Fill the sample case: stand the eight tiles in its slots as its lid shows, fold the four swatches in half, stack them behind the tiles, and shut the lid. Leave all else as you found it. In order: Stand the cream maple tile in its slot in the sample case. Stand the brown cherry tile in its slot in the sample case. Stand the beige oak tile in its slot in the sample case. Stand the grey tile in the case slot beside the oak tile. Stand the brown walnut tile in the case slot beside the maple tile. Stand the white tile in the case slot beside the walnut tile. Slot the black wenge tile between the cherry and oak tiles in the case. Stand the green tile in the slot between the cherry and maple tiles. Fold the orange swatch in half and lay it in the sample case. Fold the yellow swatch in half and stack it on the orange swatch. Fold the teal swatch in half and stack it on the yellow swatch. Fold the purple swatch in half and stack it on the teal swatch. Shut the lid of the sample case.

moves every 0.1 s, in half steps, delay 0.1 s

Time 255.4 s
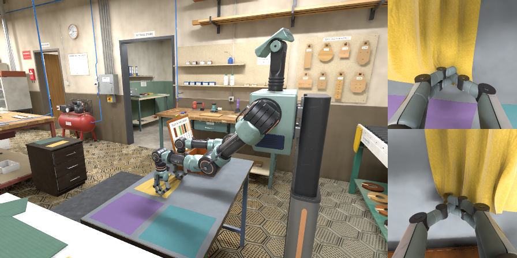C514 R478662569495600495410497542000t500497641i512500644m488504643e557594550 L456662523500600508591503458000t500504641i512500644m488493644e521595474

Ri500504502 Lt500505503i500498501m500498502
Rt500494503m500504503 Lt500506503
R503504499 Li500498501
Rt500493504m500505503 Lt500505503m500498502
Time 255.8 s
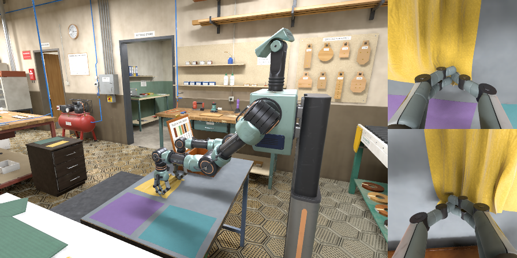C514 R478662569495600495410497543000t500496642i512500644m488504643e557594550 L456661523500600507591503458000t500508643i512498645m488493645e522595474

Ri500504502 Lt500503502i500497501
Lm500497502
L505508497i500498501
Lt500504502
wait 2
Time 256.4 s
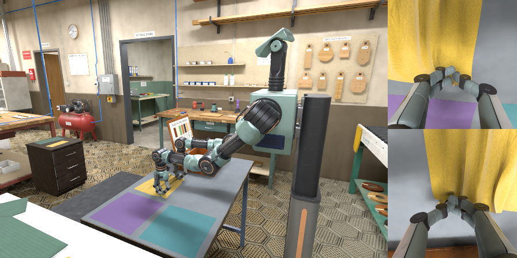C514 R478662569495600495410497543000t500496642i512500645m488504644e556594550 L456661523500600507591503458000t500508644i512497645m488493645e521595474

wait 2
Rt500496502i500501501m500503502 Lt500501501i500501500m500499501
R503504499t500500501i500498500m500499501 Lt500497499i500504499m500502500
Rt500504498i500495497m500496499 Lt500493497i500507497m500506498
Rt500505498i500494497m500495499 L505506497t500492497i500507497m500507498
